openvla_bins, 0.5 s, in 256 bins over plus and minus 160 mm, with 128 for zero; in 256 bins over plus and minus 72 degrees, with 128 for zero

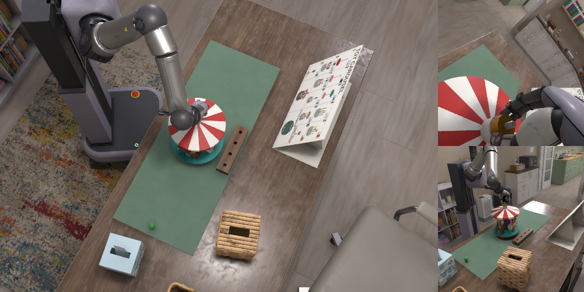R -76 -101 1542, -4 35 93, 54 -78 32, 21, tips 13 21 105, 20 55 105, 5 56 105, -9 36 47. Base. Camera 1671, 4 -35 -93

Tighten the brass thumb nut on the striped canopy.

128 129 128 126 143 164 22 127 128 128 128 128 128 128 128 128 128 128 128 128 128 128
